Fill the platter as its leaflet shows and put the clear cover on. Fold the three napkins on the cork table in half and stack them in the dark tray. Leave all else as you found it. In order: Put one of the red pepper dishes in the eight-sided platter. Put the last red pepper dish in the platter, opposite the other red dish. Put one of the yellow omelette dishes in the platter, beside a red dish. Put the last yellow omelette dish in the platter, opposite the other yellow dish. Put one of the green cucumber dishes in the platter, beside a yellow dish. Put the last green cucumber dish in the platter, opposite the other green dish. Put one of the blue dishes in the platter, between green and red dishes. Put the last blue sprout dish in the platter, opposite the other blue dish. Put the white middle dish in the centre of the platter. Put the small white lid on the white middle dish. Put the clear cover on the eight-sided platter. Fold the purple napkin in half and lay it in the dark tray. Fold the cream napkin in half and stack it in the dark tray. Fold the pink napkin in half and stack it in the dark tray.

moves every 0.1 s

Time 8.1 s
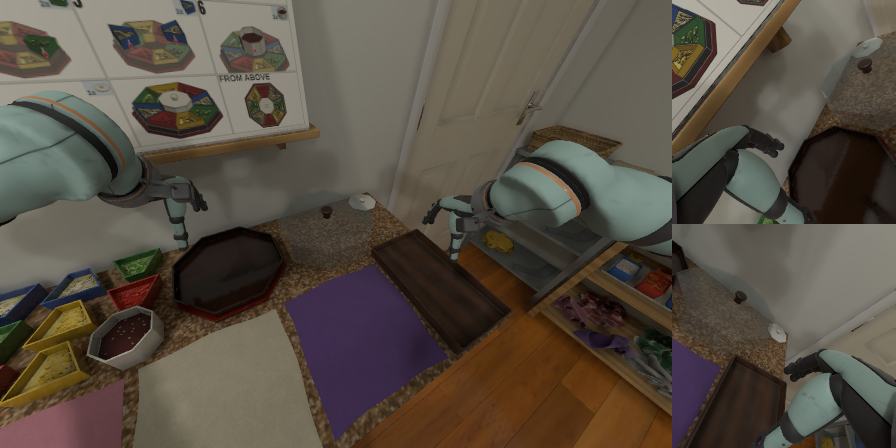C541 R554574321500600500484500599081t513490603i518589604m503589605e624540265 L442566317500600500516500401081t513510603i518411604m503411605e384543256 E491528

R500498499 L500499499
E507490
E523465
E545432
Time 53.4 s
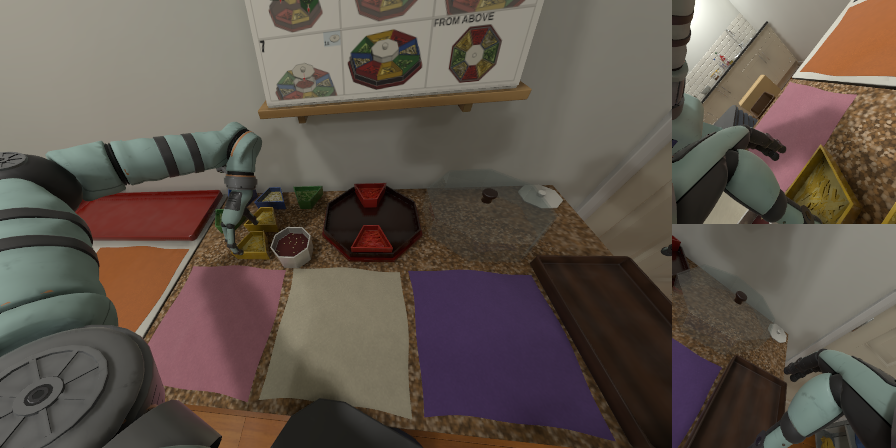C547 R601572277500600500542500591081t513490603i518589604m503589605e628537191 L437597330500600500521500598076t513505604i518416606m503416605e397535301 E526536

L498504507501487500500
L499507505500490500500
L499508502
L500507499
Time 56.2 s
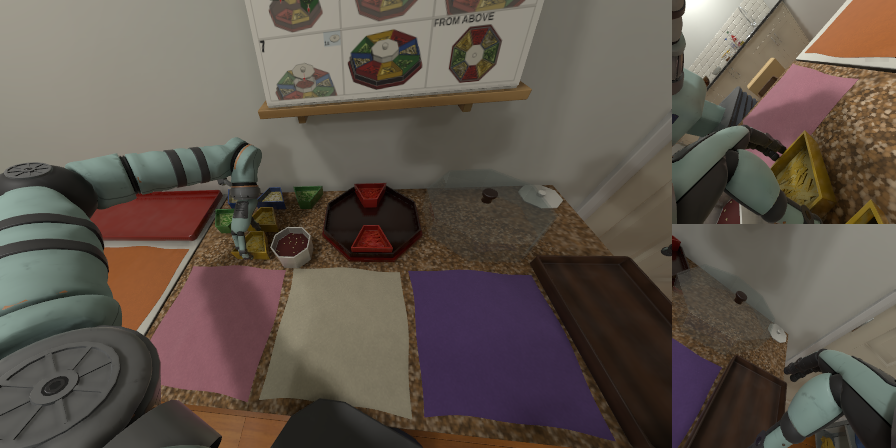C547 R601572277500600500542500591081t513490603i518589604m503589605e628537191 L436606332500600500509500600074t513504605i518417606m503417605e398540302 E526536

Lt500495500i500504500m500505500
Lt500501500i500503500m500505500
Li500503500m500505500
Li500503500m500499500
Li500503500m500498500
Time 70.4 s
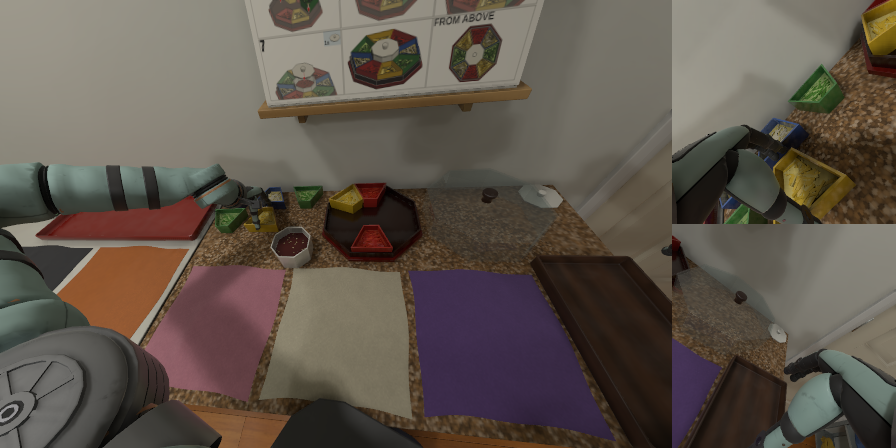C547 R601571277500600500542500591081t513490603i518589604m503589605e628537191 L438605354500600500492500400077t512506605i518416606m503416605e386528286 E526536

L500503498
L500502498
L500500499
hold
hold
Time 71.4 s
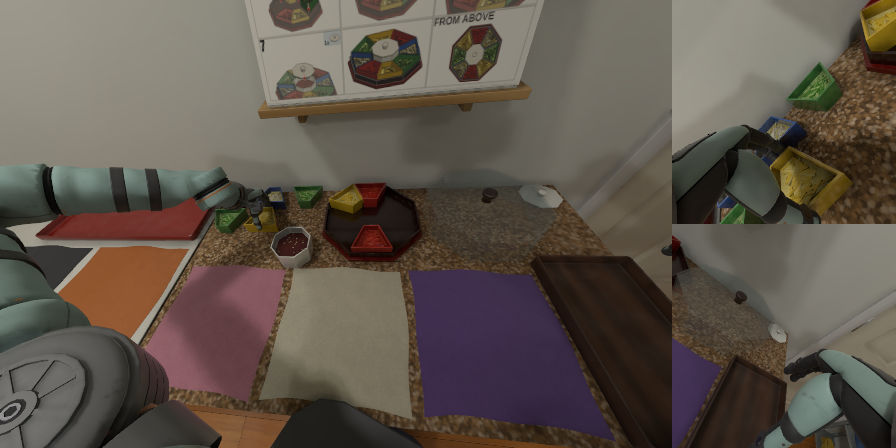C547 R601571277500600500542500591081t513490603i518589604m503589605e628537191 L438606354500600500492500400069t513501605i518419606m503420605e387528287 E526536

Lt500496500i500503500m500499500
Lt500501500i500505500
Lt500496501i500504501m500503500
Lt500490501i500507501m500505500
Lt500483501i500508501m500506500
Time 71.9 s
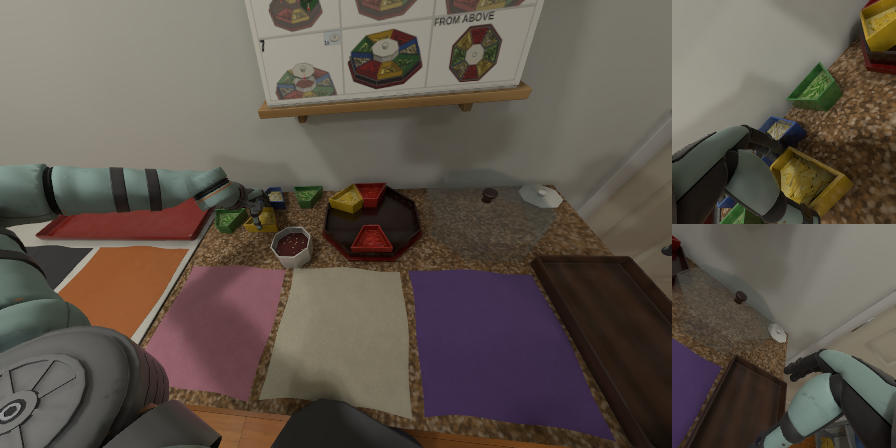C547 R601571277500600500542500591081t513490603i518589604m503589605e628537191 L438606354500600500492500400066t513500605i518422606m503421605e387528287 E526536

hold
Lt501485500
L500496499t501486500i499509500
L500493499
L500488499
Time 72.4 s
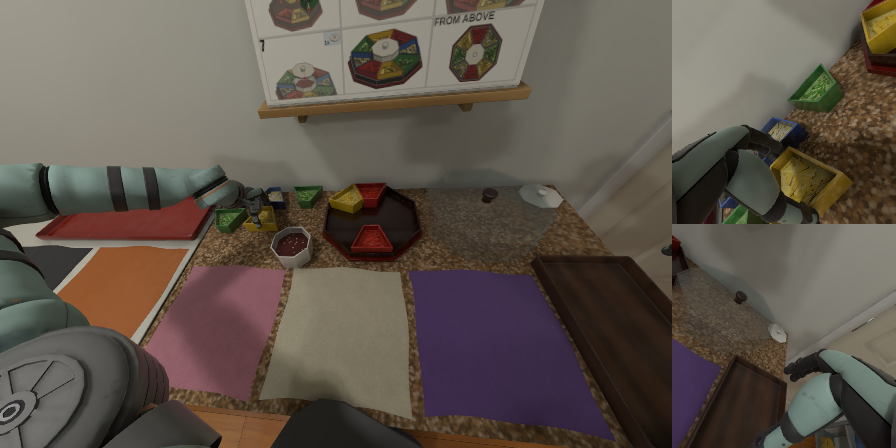C547 R601571277500600500542500591081t513490603i518589604m503589605e628537191 L438605354500600500492500400064t513498605i517422605m503422605e386528286 E526536

L500484499
L501479499
L503477498
L513479497500498500500
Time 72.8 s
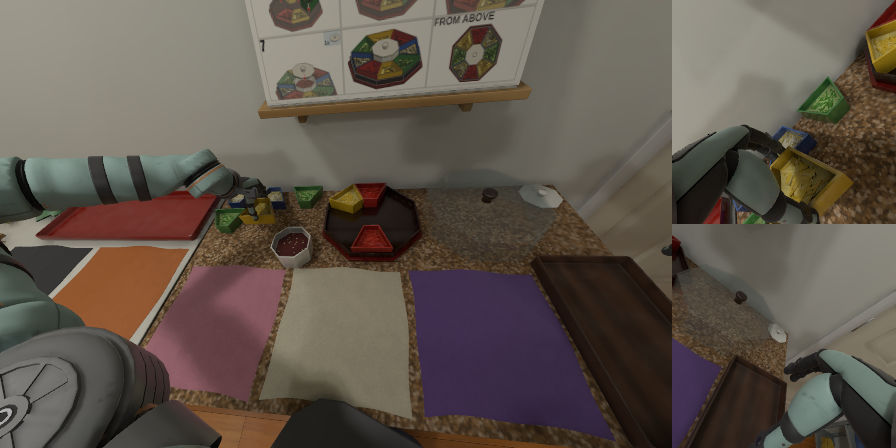C547 R601571277500600500542500591081t513490603i518589604m503589605e628537191 L440597354500600500493500400064t513498605i517422605m503422605e385526284 E526536

L525483496500496500500
L535488494500494500500
L541492493500493500500
L543493493500492500500
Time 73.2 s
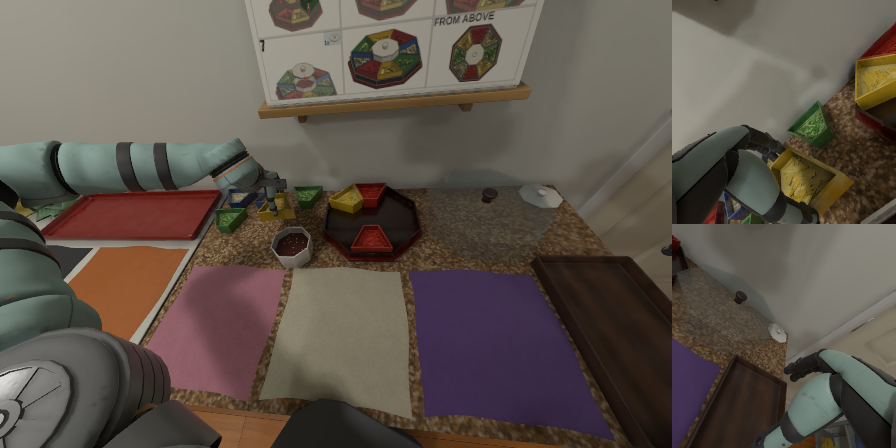C547 R601571277500600500542500591081t513490603i518589604m503589605e628537191 L456592352500600500502500400064t513498605i517422605m503422605e391527292 E526536

L543493493500492500500e532498532
L543495492500492500500e535497531
L543495491501491500500e539498530
L543497491500489500500
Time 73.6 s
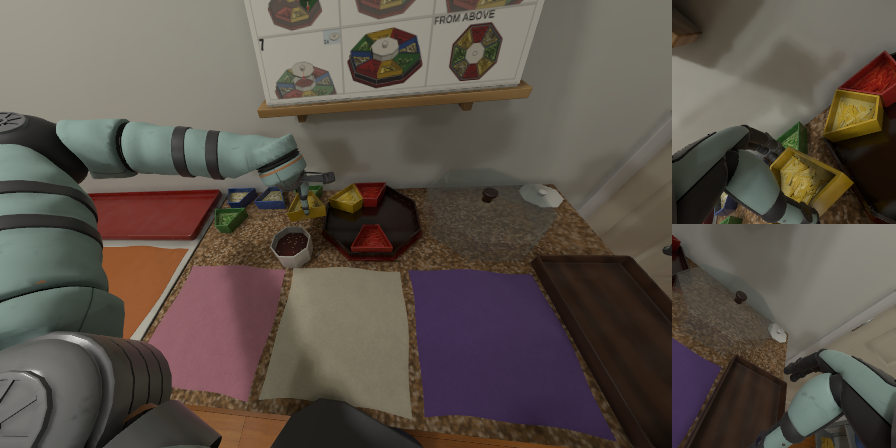C547 R601571277500600500542500591081t513490603i518589604m503589605e628537191 L472591349500600500514500401064t513498605i517422605m503422605e406526305 E526536

L543497491500488500500
L542498491500488500500
L542499490500488500500
L542499490500487500500
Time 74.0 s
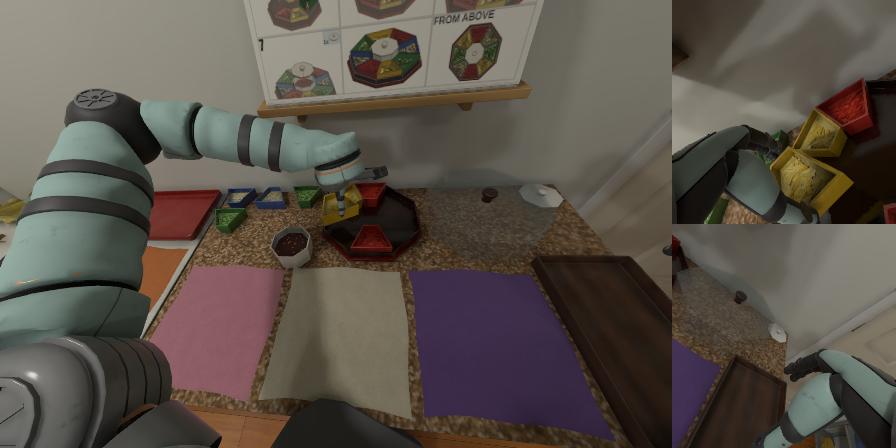C547 R601571277500600500542500591081t513490603i518589604m503589605e628537191 L494591345500600499535500406064t513498605i517422605m503422605e427525315 E526536

L542498490500487500500t499487500i500509501
L542498490500487499500
L542499491501487499500
L542499491501487500500
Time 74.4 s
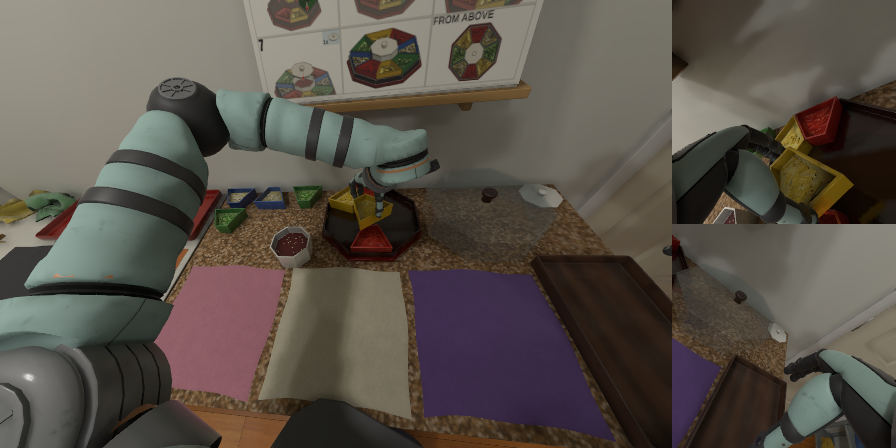C547 R601571277500600500542500591081t513490603i518589604m503589605e628537191 L513591341500600500554500416064t512498605i518422606m503422605e451526318 E526536

L540499491500488500500
L531503492500490499500
L521506494500493499500
L510509496
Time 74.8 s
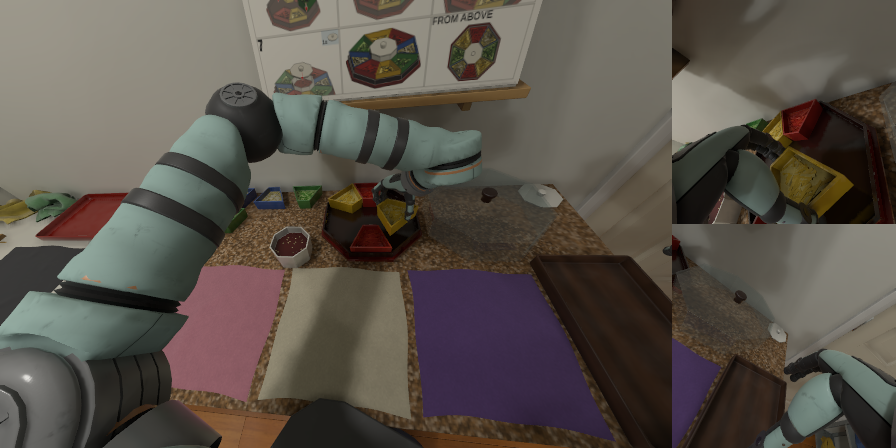C547 R600571277500600500542500591081t513490603i518589604m503589605e627537191 L525593338500600499565500424064t512499605i518422606m503422605e468528316 E526536

L501511497
L498511498t501486500
L498510498
L499508499
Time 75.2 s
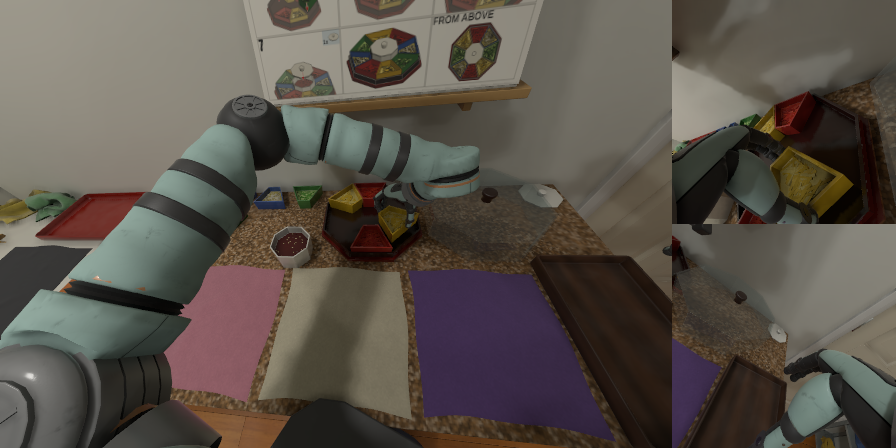C547 R601571277500600500542500591081t513490603i518589604m503589605e628537191 L526599337500600499565499424064t512498605i518422606m503422605e470532316 E526536

L499506499
L498504499
L498502499
hold
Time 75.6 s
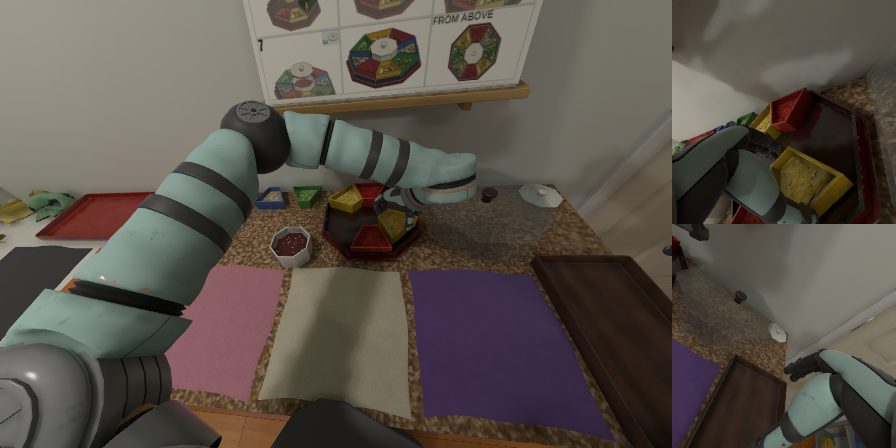C547 R601571277500600500542500591081t513490603i518589604m503589605e628537191 L525601337500600499565499424064t512498605i518422606m503422605e470533316 E526536

L499498499
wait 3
Lt502487500
L498498500
L497498500
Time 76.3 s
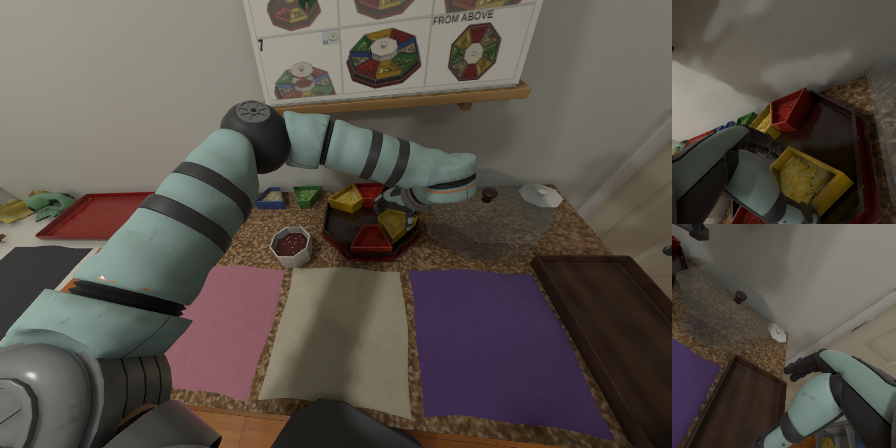C547 R601571277500600500542500591081t513490603i518589604m503589605e628537191 L525601338500600499565499424064t514498605i518422606m503422605e470533316 E526536

hold
hold
hold
L499499498
L499499497
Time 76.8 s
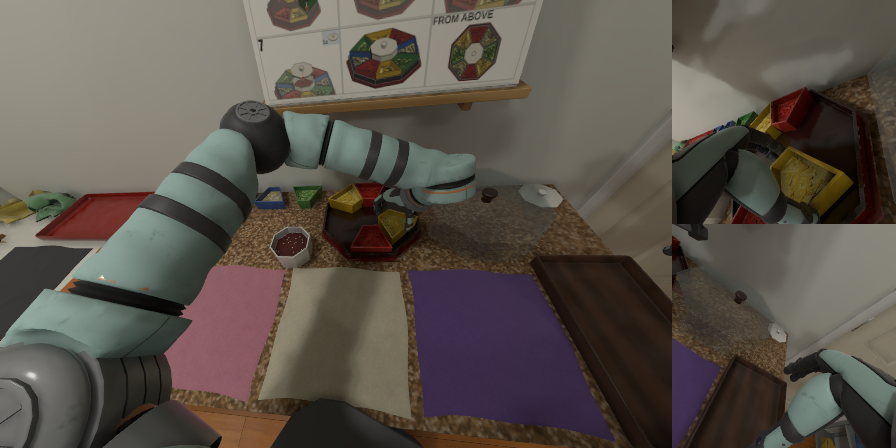C547 R601571277500600500542500591081t513490603i518589604m503589605e628537191 L525601337500600499565499424064t514498605i518422606m503422605e470533316 E526536

L499500494
L499500492
L499500492501500501500t499487500
L499500492
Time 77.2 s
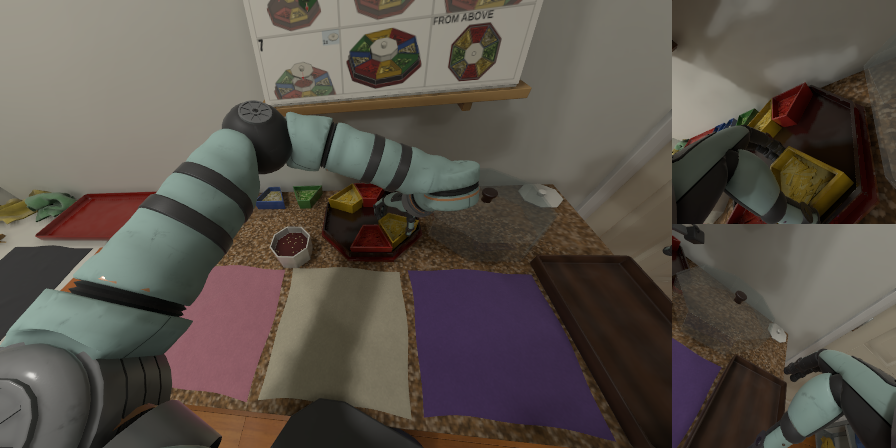C547 R601571277500600500542500591081t513490603i518589604m503589605e628537191 L525602334499600500565501424064t513498605i518422606m503422605e470533316 E526536

L499501493
L499500495
L499500497
hold
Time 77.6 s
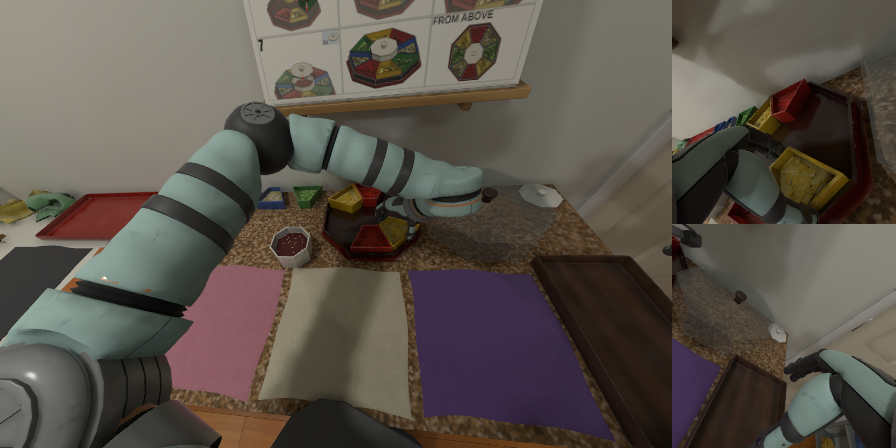C547 R601571277500600500542500591081t513490603i518589604m503589605e628537191 L525603333499600500565501424064t513498605i518422606m503422605e471534316 E526536

hold
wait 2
L498499500t500493500i500504500m500502500
Lt499500500i500501500m500501500
Lt500501500i500499500m500499500
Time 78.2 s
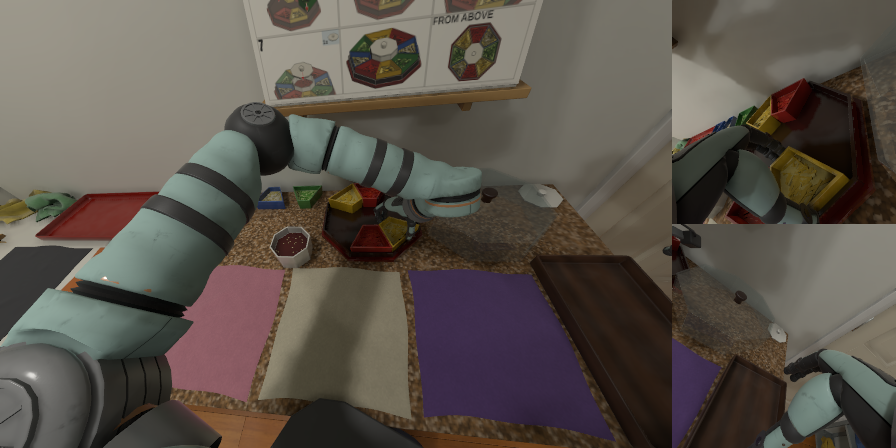C547 R601571277500600500542500591081t513490603i518589604m503589605e628537191 L525603333499600500565501424065t513499604i518422606m503421605e471534316 E526536

L499498499t500501500i500498500m500498500
Lt500501500i500498500m500497500
Lt500502500i500497500m500497500
Lt500503500i500497500m500497500
Lt500504500
Li500499500m500498500
Li500499500
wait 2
L499497499t500498501i500501500
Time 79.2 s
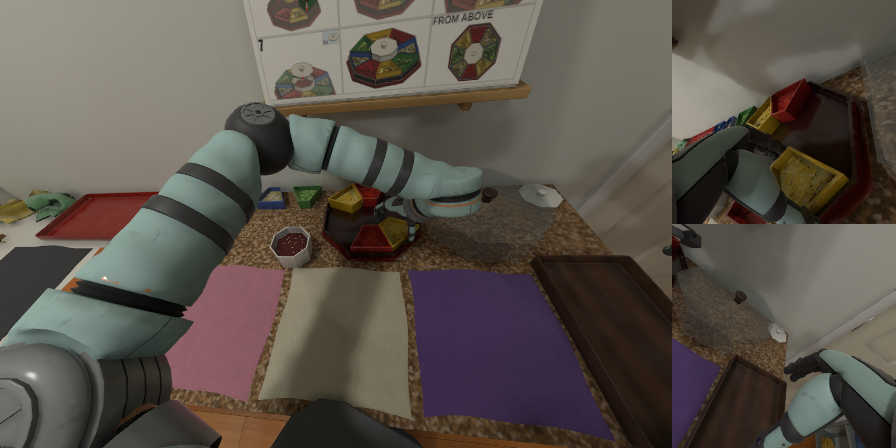C547 R601571277500600500542500591081t513490603i518589604m503589605e628537191 L525603333499600500565501424077t512505604i518416605m503416605e471534316 E526536

L499496499t500493501i500504501m500502500
L499493500t500498500i500501500m501500500
L498489500t500495501i500503501m500502500
L498487499500500499500t500491501i500506501m500504500
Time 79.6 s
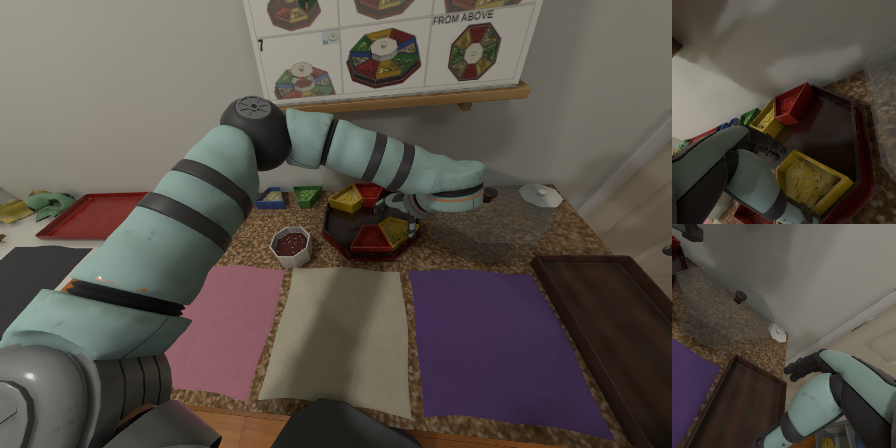C547 R601571277500600500542500591081t513490603i518589604m503589605e628537191 L525600333499600500565501424071t512501605i518418606m504417605e471532316 E526536

L497486500t500501500i500499500m499500500
L489487504501504500500t500498500i500501500m500501500
L479489509501508500500t500494500i500504500m500502500
L469493514502511499500t501489500i500507500m500504500
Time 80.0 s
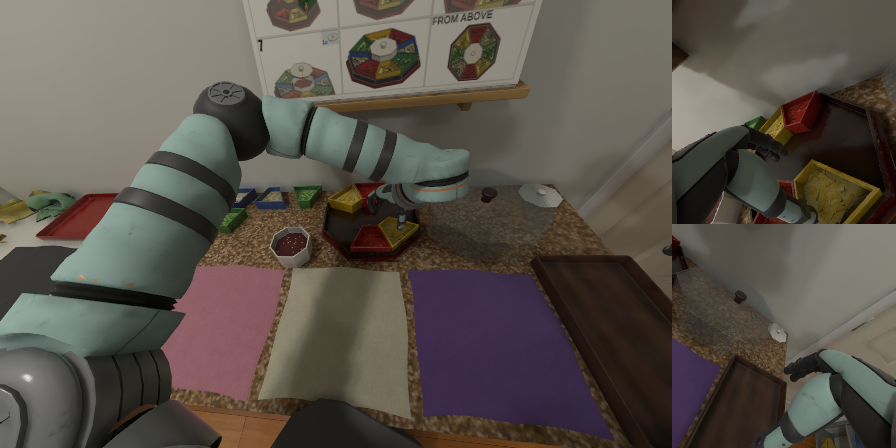C547 R600571277500600500542500591081t513490603i518589604m503589605e627537191 L521596335500600501560501420064t512497606i518422607m503419605e464528317 E526536

L461496517503513499500t500507499i500496499m500499500
L458497518503514499500
L459497518503514499500e448503501
L459497518502514499500e446504497
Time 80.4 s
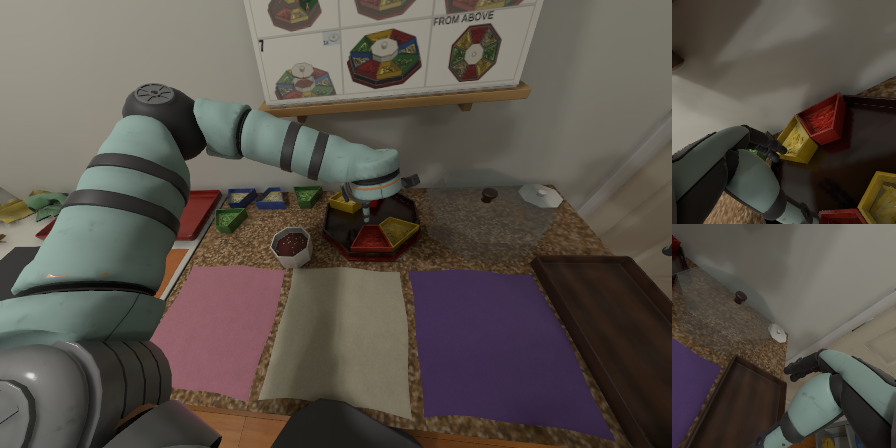C547 R601571277500600500542500591081t513490603i518589604m503589605e628537191 L502595344503600506539504408072t512502605i518418606m503418605e442526318 E526536

L459498519502514498500
L461499520503514498500
L462499521503513498500
L465500522502512498500
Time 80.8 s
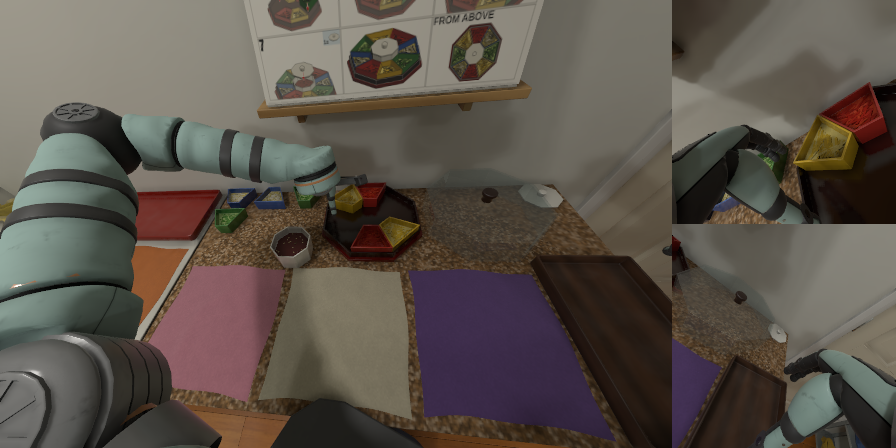C547 R601571277500600500542500591081t513490603i518589604m503589605e628537191 L485595353507599508519507402073t512503605i518418606m503418605e419528313 E526536

L468502524502512498500
L470503526502512498500
L472504527502511498500
L474504527502510497500
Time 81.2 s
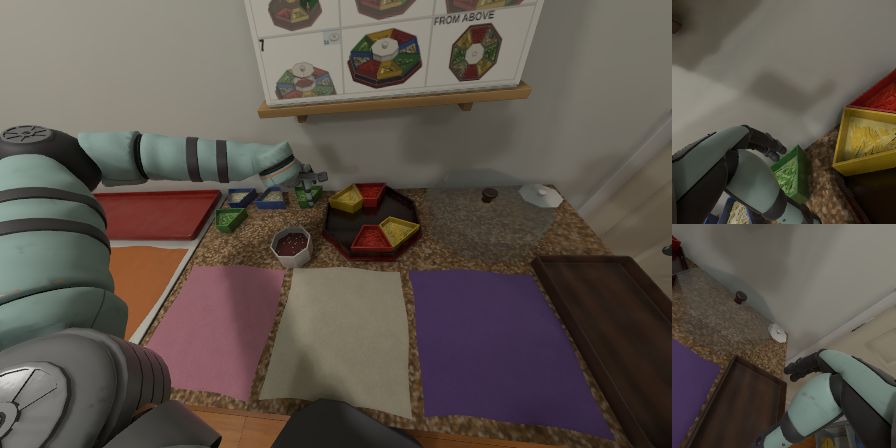C547 R601571277500600500542500591081t513490603i518589604m503589605e628537191 L474596364511599509504509400073t512503605i518418606m503418605e405530306 E526536

L476504525502509497500
L483506519501507498500
L491507512
L497507507
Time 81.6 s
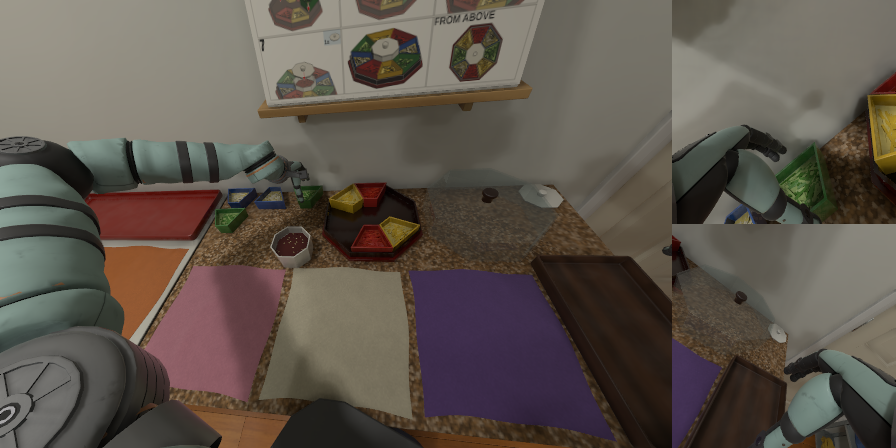C547 R601571277500600500542500591081t513490603i518589604m503589605e628537191 L467600373515599509494510401073t512503605i518418606m503418605e402532304 E526536

L499505504501500500500
L499503502
L499501501
hold
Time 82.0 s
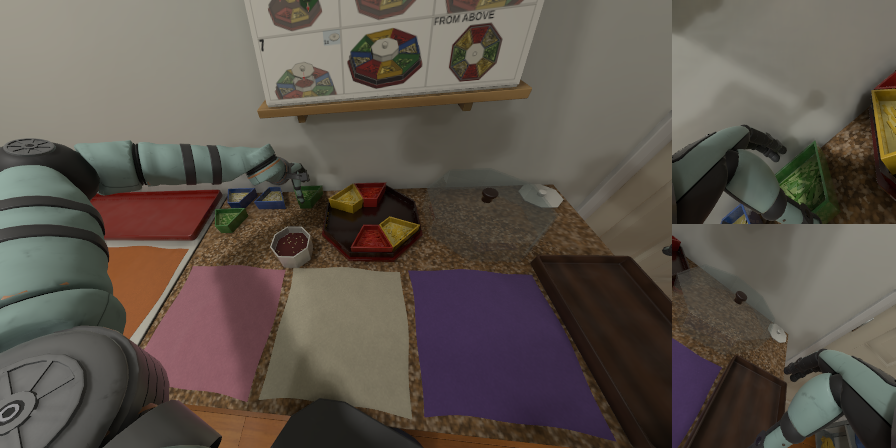C547 R601571277500600500542500591081t513490603i518589604m503589605e628537191 L466602374515598509493510401072t512503605i518418606m503419606e402533305 E526536

L500499499
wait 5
L501498499m500498500
Lm500498499
hold
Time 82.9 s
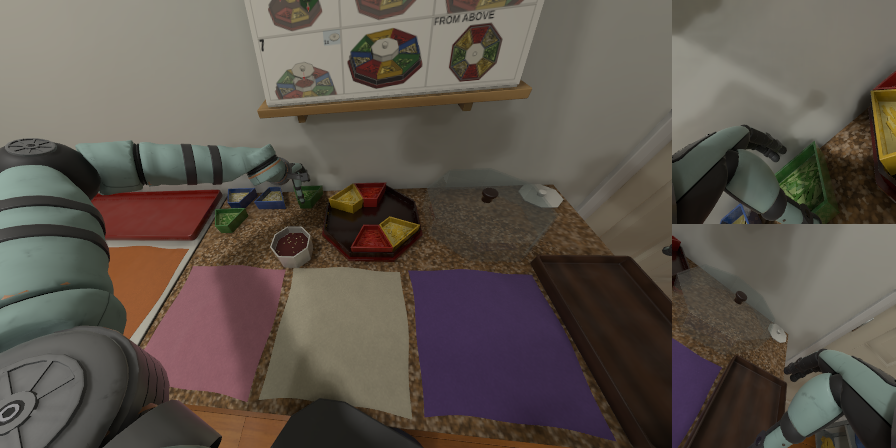C547 R601571277500600500542500591081t513490603i518589604m503589605e628537191 L467602374515598509494510401072t512503605i518418606m503419605e403533305 E526536

Lm501498499
hold
L500499499
hold
L500501499
L500503500m500498500
L500504500
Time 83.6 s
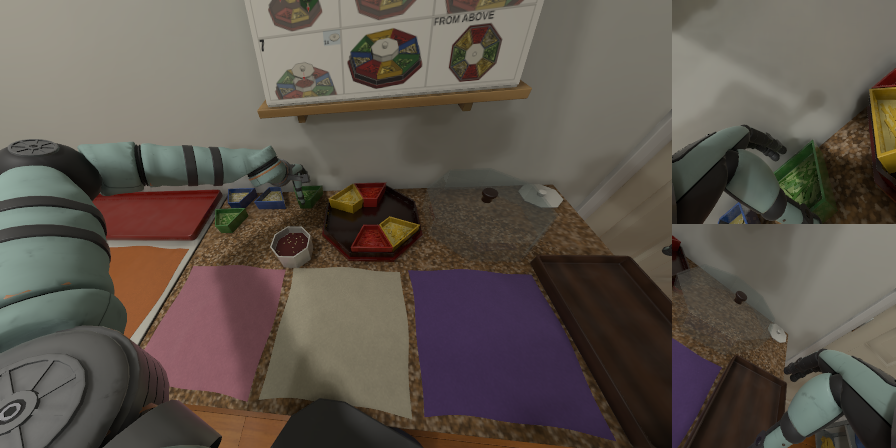C547 R601571277500600500542500591081t513490603i518589604m503589605e628537191 L467603374514598510494511401073t512503605i518418606m504418605e403534305 E526536

L500505500
L499506500
L499506499
L499505499
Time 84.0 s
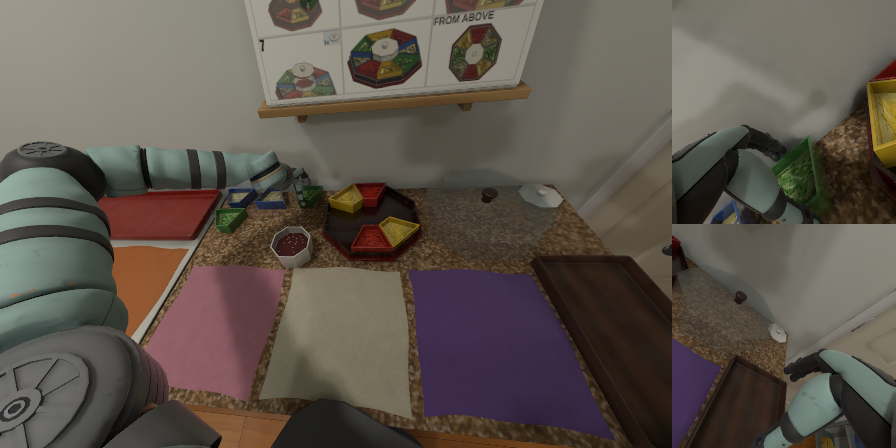C547 R601571277500600500542500591081t513490603i518589604m503589605e628537191 L467606374514598510494511401073t512503605i518418606m504418605e403535306 E526536

L500503500
L500502500
hold
Lm499498501
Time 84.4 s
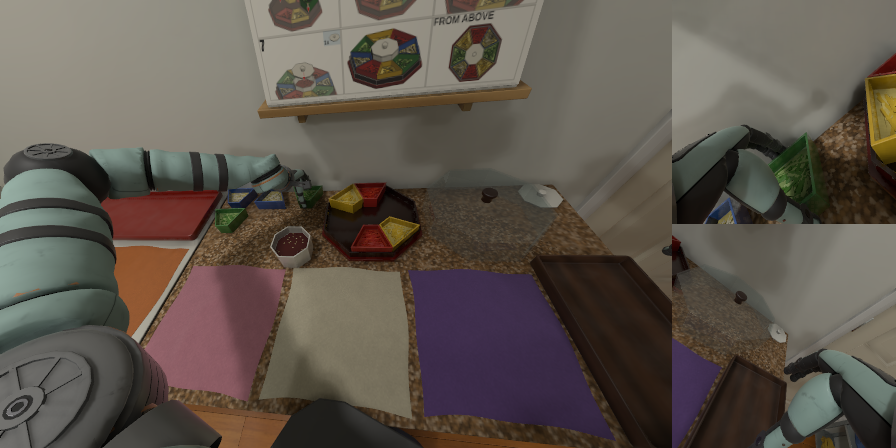C547 R601571277500600500542500591081t513490603i518589604m503589605e628537191 L467607374515598510494511401073t512503605i518418606m504418605e404536306 E526536

L499500499
hold
hold
hold
Lt500497500i500504500m500503499
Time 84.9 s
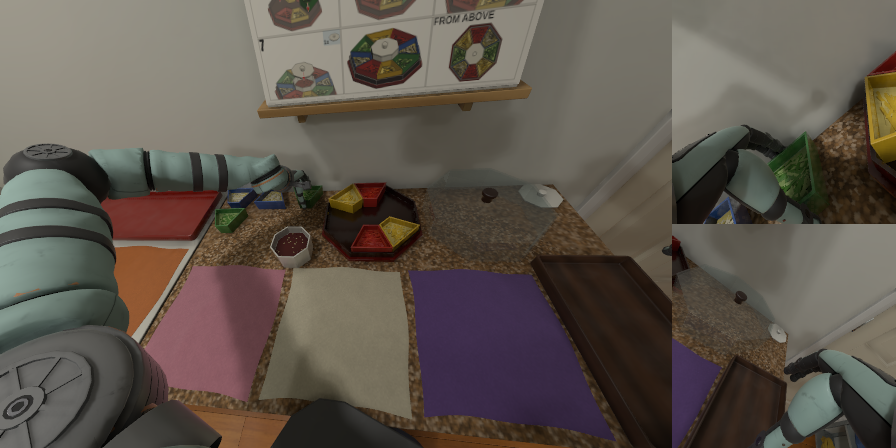C547 R601571277500600500542500591081t513490603i518589604m503589605e628537191 L467607374514598510494511401073t512503605i518418606m503417606e403536306 E526536

hold
Li500499500m500504500
L500498499t500498500m500505500
L500498499t500497500
Lt500499500m500499500
